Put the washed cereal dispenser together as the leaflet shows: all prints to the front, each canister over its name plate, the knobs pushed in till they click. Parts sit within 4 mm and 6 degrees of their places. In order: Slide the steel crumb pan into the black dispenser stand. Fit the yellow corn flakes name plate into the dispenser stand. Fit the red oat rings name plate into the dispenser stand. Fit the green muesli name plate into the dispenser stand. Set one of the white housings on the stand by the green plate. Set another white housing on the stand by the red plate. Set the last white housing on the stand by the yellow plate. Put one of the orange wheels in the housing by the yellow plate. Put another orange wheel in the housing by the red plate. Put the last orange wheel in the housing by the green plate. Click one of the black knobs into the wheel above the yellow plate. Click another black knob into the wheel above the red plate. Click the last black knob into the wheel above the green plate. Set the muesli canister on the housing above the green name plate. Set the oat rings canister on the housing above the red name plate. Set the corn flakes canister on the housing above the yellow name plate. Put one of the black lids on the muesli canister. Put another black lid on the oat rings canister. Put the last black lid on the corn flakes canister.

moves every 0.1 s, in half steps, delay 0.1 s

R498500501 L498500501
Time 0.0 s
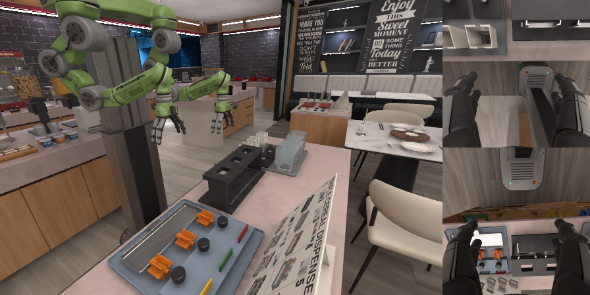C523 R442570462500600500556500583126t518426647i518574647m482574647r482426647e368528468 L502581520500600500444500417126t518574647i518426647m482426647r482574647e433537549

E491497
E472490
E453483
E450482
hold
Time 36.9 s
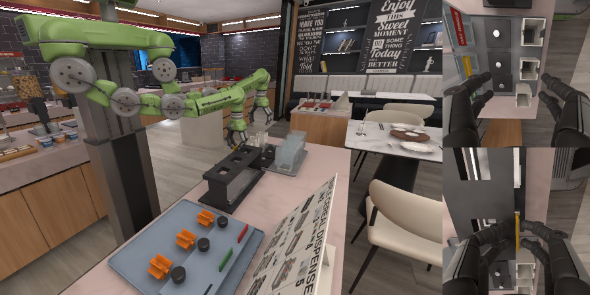C523 R519598491499600500415500553025t519479646i518520646m482520646r482481646e448538461 L558582545500600500416500554084t518550647i518450647m482450647r482550647e485539527

R494500499t500499500i500499500m500499500
R494492499
R494478499t500502500
R499460479t500502500r500501500
R503446453i500499500r500502500
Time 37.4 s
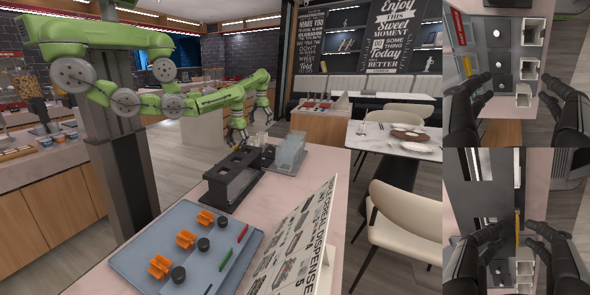C523 R519594490500600500415500553030t519477647i518523647m482523647r482475647e448537460 L558582545500600500416500554084t518550647i518450647m482450647r482550647e485539527

R507460425
R511488405r500502500
R513506397
R514510396
R512512395
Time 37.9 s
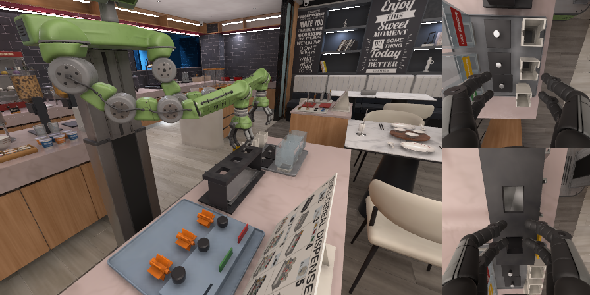C523 R523590466500600500415499553029t519477647i518522647m482523647r482478647e449539448 L558582545500600500416500554084t518550647i518450647m482450647r482550647e485539527

R510510396
R508510398
R506512394
R503512394
R500510396
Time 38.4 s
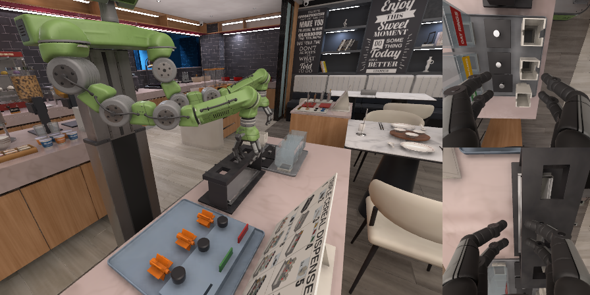C523 R526593441499600500415499553029t519478647i518522647m482523647r482478647e449541437 L558582545500600500416500554084t518550647i518450647m482450647r482550647e485539527

R496512396
R491512397499502498500
R486512395
R481512396
R476514399
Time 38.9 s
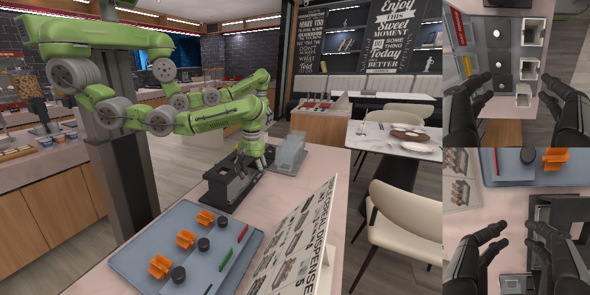C523 R524597410500600500416500554029t519478647i518522647m482523647r482478647e448543421 L558582545500600500416500554084t518550647i518450647m482450647r482550647e485539527

R472514400
R468514402
R468518402
R470534412
R474554426
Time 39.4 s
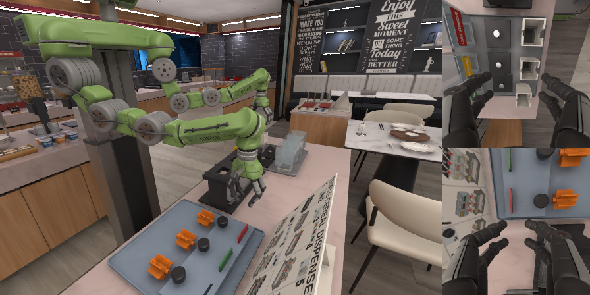C523 R517603384500600500416500554029t519478647i518522647m482523647r482478647e444546408 L558582545500600500416500554084t518550647i518450647m482450647r482550647e485539527

R482566452
R490560478
R496540493
R497516499
hold
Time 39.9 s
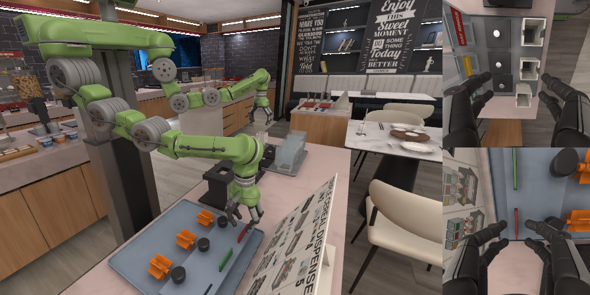C523 R515616377499600500416500554029t519478647i518522647m482523647r482478647e443548405 L558582545500600500416500554084t518550647i518450647m482450647r482550647e485539527

hold
R496514500t500505500i500495500m500495500r500505500
R496530500t500506500i500494500m500494500r500506500
R496536500t500506500r500506500
R497534499501498497500t500506500i500494500m500494500r500506500
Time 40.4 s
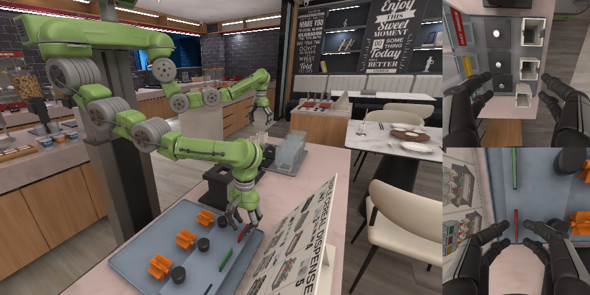C523 R515622377500600500416500554019t519483647i518518647m482518647r482483647e443549405 L558582545500600500416500554084t518550647i518450647m482450647r482550647e485539527

R497520499t500506500i500494500m500494500r500506500
Rt500506500i500494500m500494500r500506500
Rt500506500i500494500m500494500r500507500
Rt500506500i500494500m500494500r500507500
Rt500506500i500494500m500494500r500506500
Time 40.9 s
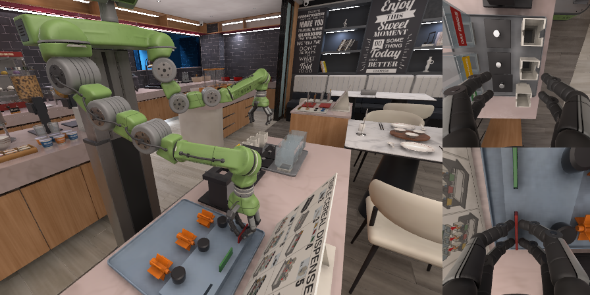C523 R515625377501600500415501553004t519491647i518511647m482511647r482491647e443550405 L558582545500600500416500554084t518550647i518450647m482450647r482550647e485539527

Rt500506497i500491496m500491496r500509496
Rt500518489i500473484m500474484r500526484
Rt500528481i500460470m500460471r500540470
R496490500t500531478i500457466m500457466r500543465
R496454500m500458467r500542466
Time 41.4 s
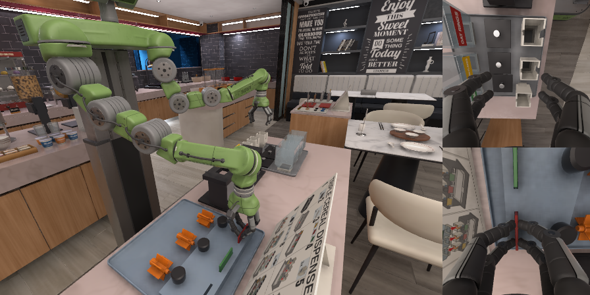C523 R515624377501600500415501553000t519494646i518508646m482508646r482494646e443550405 L558582545500600500416500554084t518550647i518450647m482450647r482550647e485539527

R497414502t500530479i500458467
R494396513r500541467
R492398529
R489410550503500501500
R489422569
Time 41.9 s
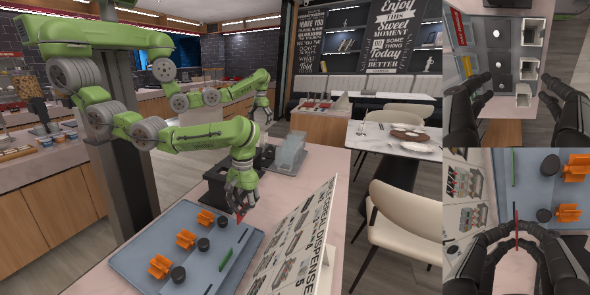C523 R514600383502600500415502553000t519494646i518508646m482508646r482494646e440548408 L558582545500600500416500554084t518550647i518450647m482450647r482550647e485539527

R486442587504500500500
R486458597
R482474602506500501500
R483480603506500501500
R484482605504500500500
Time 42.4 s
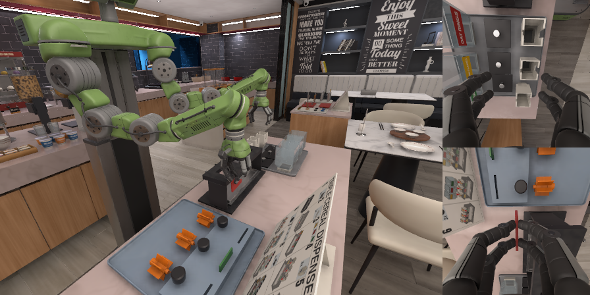C523 R511589408503600503415501553000t519494646i518508646m482508646r482494646e436549420 L558582545500600500416500554084t518550647i518450647m482450647r482550647e485539527

R485482607504500500500
R484482605506500498500
R482482606506500498500
R483482603
R483484603504500500500
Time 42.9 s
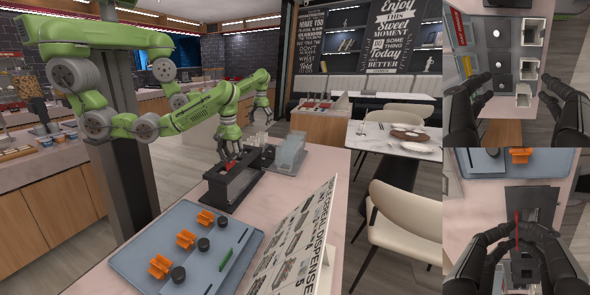C523 R507585434505600506416501553000t519494646i518508646m482508646r482494646e432551429 L558582545500600500416500554084t518550647i518450647m482450647r482550647e485539527

R483482603505500497500
R483484603505500497500
R483490601506500498500
R486500594
R489522564503500498500
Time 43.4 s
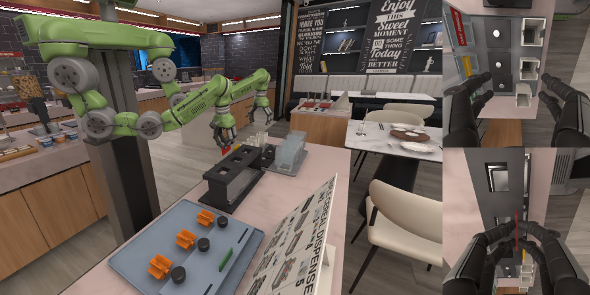C523 R504582462507599509416501554000t519494646i518508646m482508646r482494646e430551440 L558582545500600500416500554084t518550647i518450647m482450647r482550647e485539527

R492540531
R495530508
R497510499
hold
hold
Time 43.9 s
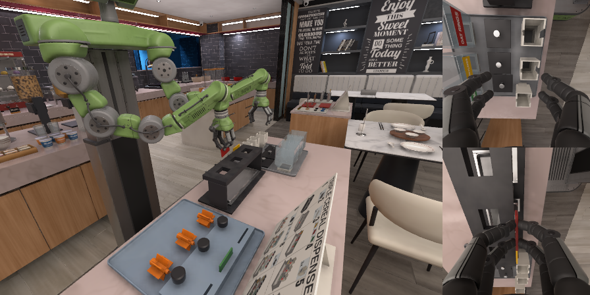C523 R503588468508599511416501554000t519494646i518508646m482508646r482494646e429557444 L558582545500600500416500554084t518550647i518450647m482450647r482550647e485539527

hold
R498502497502500503500
R498506494502498506500
R498508497
R497508499
R497508499
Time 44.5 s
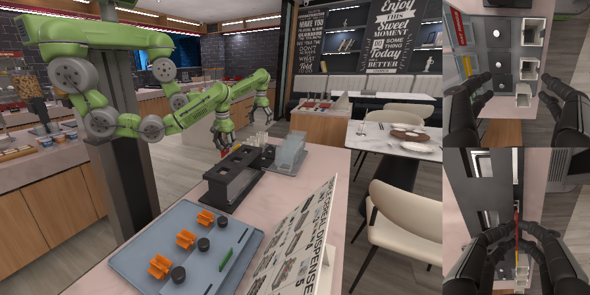C523 R503590468505599511415498553000t519494646i518508646m482508646r482494646e430556443 L558582545500600500416500554084t518550647i518450647m482450647r482550647e485539527

R498506497
R500502496
R498500494
R495498492
R491498489
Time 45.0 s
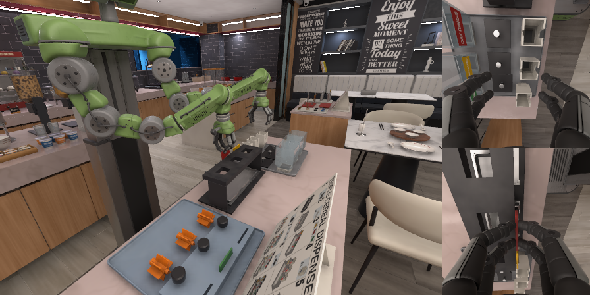C523 R503591467505599511415498553000t519494646i518508646m482508646r482494646e430557443 L558582545500600500416500554084t518550647i518450647m482450647r482550647e485539527

R494502494493500504500t500529481i500457466r500541468
R499506503486500509500
R502508506481500512500
R499510506486500509500
R497510502
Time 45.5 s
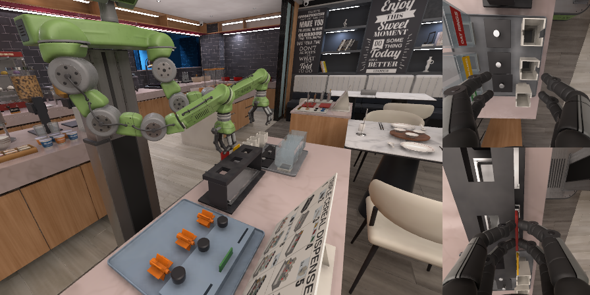C523 R503592467499600503415498553000t519494646i518508646m482508646r482494646e432554445 L558582546500600500416500554084t518550647i518450647m482450647r482550647e485539527

R496508500e499496503 Le503502501
R496508500
R496510500
R497510499
R497510499
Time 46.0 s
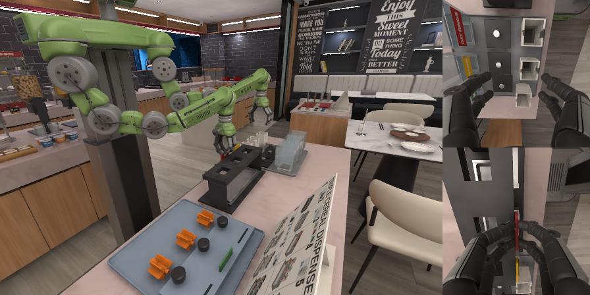C523 R503595467498600501415498553000t519494646i518508646m482508646r482494646e433553446 L558582545500600500416500554084t518550647i518450647m482450647r482550647e485540527

R497510499
R497510499
R497506499
hold
hold
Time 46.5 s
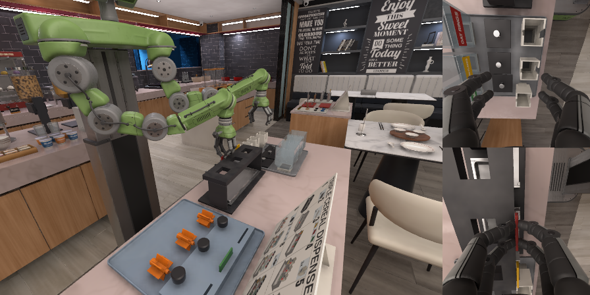C523 R503598467498600501415498553000t519494646i518508646m482508646r482494646e432555446 L558582545500600500416500554084t518550647i518450647m482450647r482550647e485540527

hold
Rt500521488i500467479m500468480r500531480
Rt500507497i500489496m500490496r500510496
Rt500499500i500501500m500501500r500499500
Rt500499500
Rt500499500i500501500m500501500r500499500
Rt500498500i500501500m500501500r500498500
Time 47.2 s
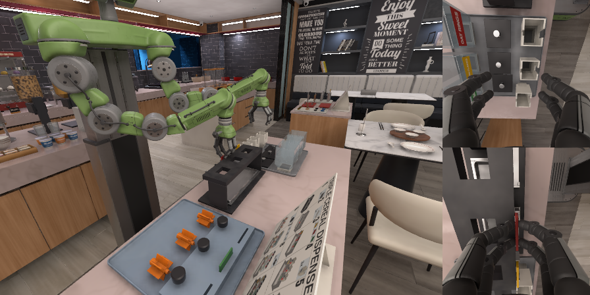C523 R503598467498600501415498553003t519492646i518511647m482511647r482492646e432555446 L558582545500600500416500554084t518550647i518450647m482450647r482550647e486540527

Rt500493500i500505500m500505500r500493500
Rt500485500i500512499m500512499r500485500
Rt500483500m500512499r500482500
Rt500485500i500507500m500507500r500483500
Rt500490500r500488500
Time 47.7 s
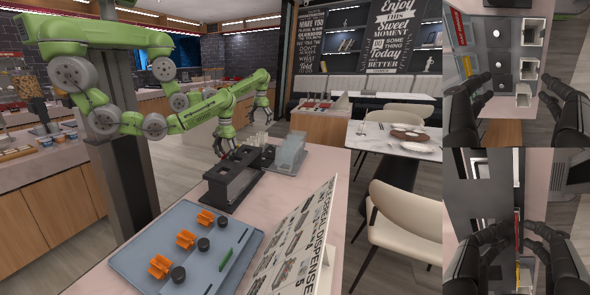C523 R503598468498600501415498553030t519476646i518522646m482522646r482477645e432555446 L558582545500600500416500554084t518550647i518450647m482450647r482550647e486540527

Rt500497500i500498499m500499500r500497500
Rt500511498i500485495m500486496r500516497
Rt500524493i500470486m500471487r500533488
Rt500533486i500460476m500460476r500544477
Rt500494503i500514505m500512504r500490504
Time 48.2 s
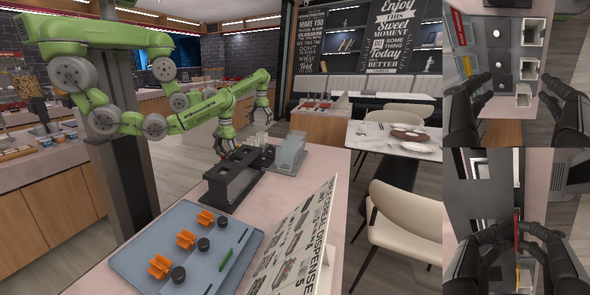C523 R503599468498600501415498553000t519491641i518506641m482506641r482491641e432555446 L558582545500600500416500554084t518550647i518450647m482450647r482550647e486540527

Rt500486506i500520507m500519507r500484507
Rt500483506i500522507m500522507r500482507
R497498499t500492503i500510503m500511503r500491503
Rt500496501i500501500m500501500r500494501
R497500499i500496499m500497499
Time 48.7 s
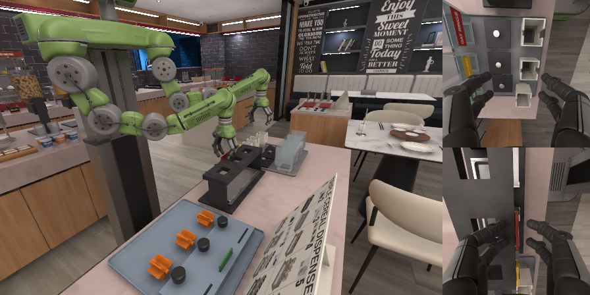C523 R503598467498600501415498553033t519476647i518525648m482525647r482478647e432555446 L558582545500600500416500554084t518550647i518450647m482450647r482550647e486540527

R497488499t500499500m500497499
R497472492
R502454470t500502500r500501500
R504450443r500503500
R510470418
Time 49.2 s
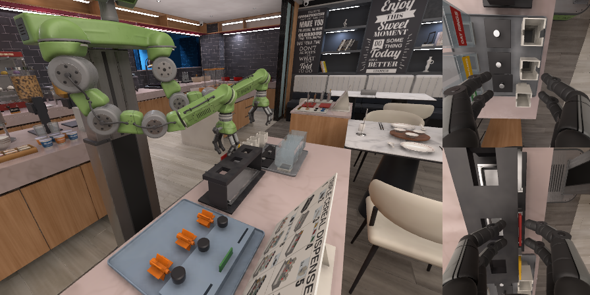C523 R504590461498600501415498553030t519477647i518522647m482523647r482476647e433550443 L558582545500600500416500554084t518550647i518450647m482450647r482550647e486540527

R513496402
R516510398
R514512396499500498500
R514510399
R511510398
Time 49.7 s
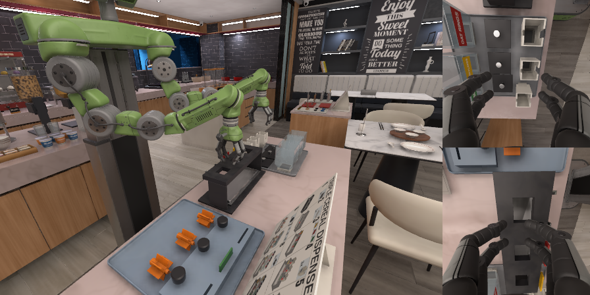C523 R508591437498600501415498553029t519477647i518522647m482523647r482478647e435550434 L558582545500600500416500554084t518550647i518450647m482450647r482550647e486540527

R508510398
R506512397
R502510395
R498512397
R494512397
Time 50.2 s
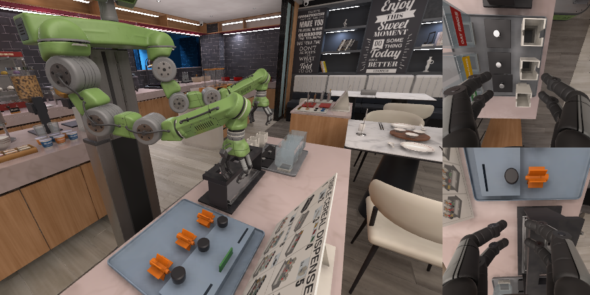C523 R511594409498600501415498553029t519477647i518522647m482523647r482478647e437549422 L558582545500600500416500554084t518550647i518450647m482450647r482550647e485540527

R491512397498502497500
R485512398
R481512399
R475514397
R470514401
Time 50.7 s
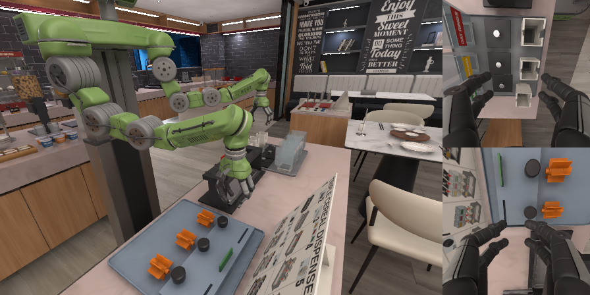C523 R507599379499600501416499554029t519477647i518522647m482523647r482478647e437548407 L558582545500600500416500554084t518550647i518450647m482450647r482550647e485540527

R468516402
R470522405
R473542420
R478560436
R485566462
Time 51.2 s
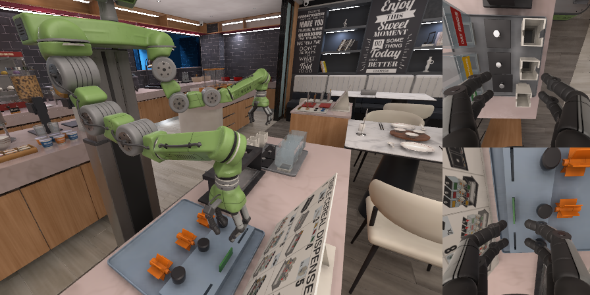C523 R501609356499600501416499554029t519477647i518522647m482522647r482478647e435548396 L558582545500600500416500554084t518550647i518450647m482450647r482550647e486540527

R493556485
R497532499
hold
R497498502
R496498500499500498500
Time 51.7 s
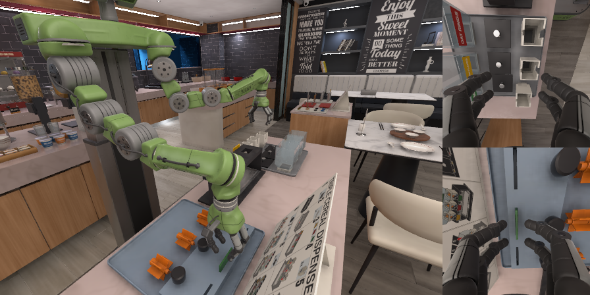C523 R500616354500600500416499554029t519477647i518522647m482522647r482478647e435550395 L558582545500600500416500554084t518550647i518450647m482450647r482550647e486540527

hold
hold
R497516499t500505500i500496500m500497500r500505500
R496532500t500507499i500495500m500495500r500506499
R496538500t500507499i500495500m500495500r500506499
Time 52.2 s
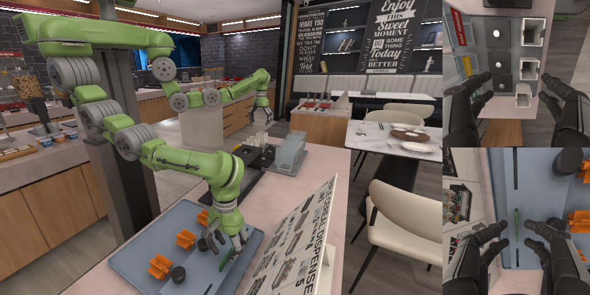C523 R500620354500600500416500554022t519481647i518519647m482520647r482481647e435551395 L558582545500600500416500554084t518550647i518450647m482450647r482550647e486540527

R496532498499498498500t500506500i500494500m500495500r500506500
R494520499t500505500i500494500m500495500r500505500
R496506500t500505500i500494500m500495500r500505500
Rt500505500i500494500m500495500r500505500
Rt500505500i500494500m500495500r500505500
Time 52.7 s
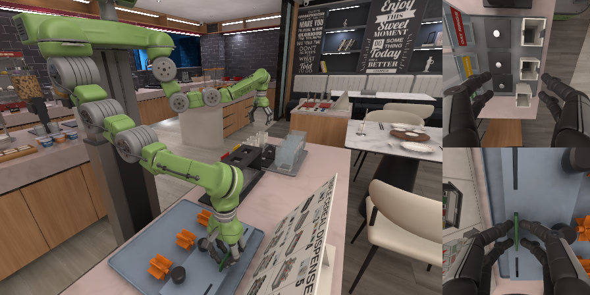C523 R500625354500600500415500553006t519490647i518511647m482513647r482489647e435552395 L558582545500600500416500554084t518550647i518450647m482450647r482550647e486540527

Rt500505500i500494500m500495500r500505500
Rt500500499i500499500m500495500r500505500
Rt500502500i500497499m500499500r500501500
Rt500514493i500480489m500483491r500518490
Rt500526486i500464477m500467479r500533478
Rt500532477i500455465m500458467r500542466
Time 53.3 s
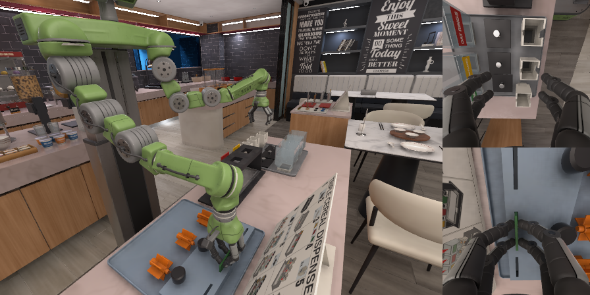C523 R500625354500600500415500553001t519492647i518509647m482509647r482492647e435552395 L558582545500600500416500554084t518550647i518450647m482450647r482550647e486540527

R497472502t500531479i500456466m500459469r500541468
R496428505r500540469
R495400518
R491396539
R489410561503500501500
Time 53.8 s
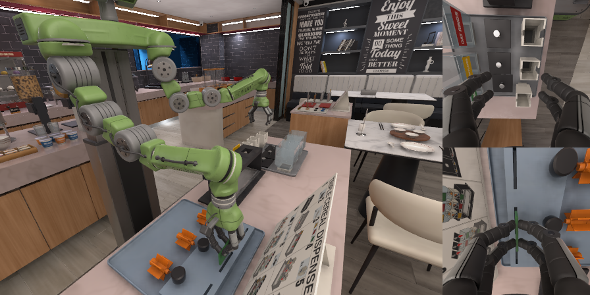C523 R500612355501600499415501553000t519494646i518508646m482508646r482494645e433552396 L558582545500600500416500554084t518550647i518450647m482450647r482550647e486540527

R486430582504500500500
R484450598504500500500
R482466606507500500500
R482472609507500500500
R483474611506500498500
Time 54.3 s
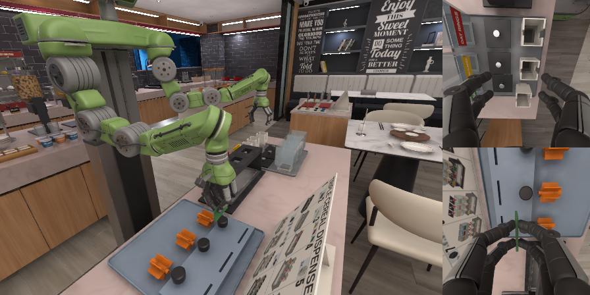C523 R497595377503600502415502553000t519494646i518508646m482508646r482494645e427553408 L558582545500600500416500554084t518550647i518450647m482450647r482550647e486540527

R484474612506500498500
R483476611
R483476608506500501500
R483474608506500498500
R483474611506500498500
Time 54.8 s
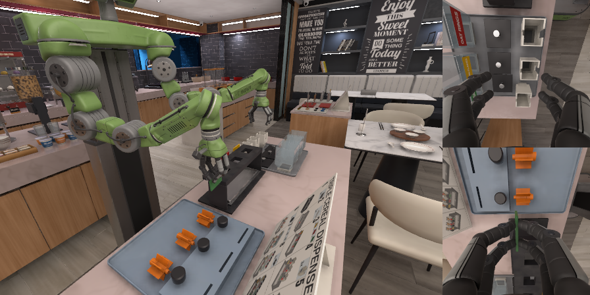C523 R492588410505600505415501553000t519494646i518508646m482508646r482494645e418555423 L558582545500600500416500554084t518550647i518450647m482450647r482550647e486540527

R481474612506500498500
R481476612506500498500
R482482609506500498500
R486502590
R489532554504500500500
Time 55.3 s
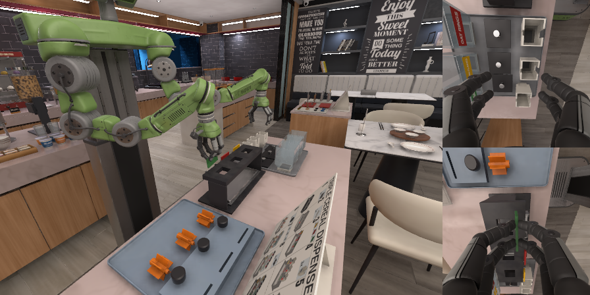C523 R488583439507599509415501553000t519494646i518508646m482508646r482494645e414555432 L558582545500600500416500554084t518550647i518450647m482450647r482550647e486540527

R494538525
R495520508
hold
hold
hold
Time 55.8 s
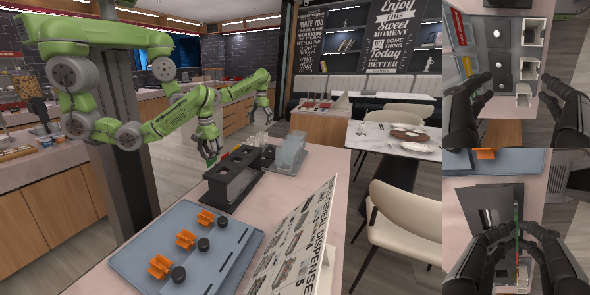C523 R488589444507599510416500554000t519494646i518508646m482508646r482494645e413559433 L558582545500600500416500554084t518550647i518450647m482450647r482550647e486540527

R497502499501500502500
R498506497502500503500
R497508495503500505500
R498508497
R497510499500500500500
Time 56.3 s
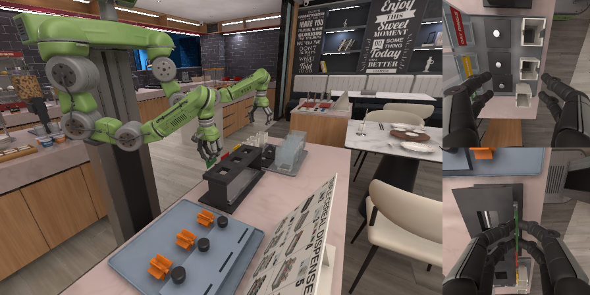C523 R487590443504599512416497553000t519494646i518508646m482508646r482494645e414559432 L558582545500600500416500554084t518550647i518450647m482450647r482550647e486540527

R497510499e499502498
R498504497e497494499 Le503500501
R498500494
R495500492
R494500490
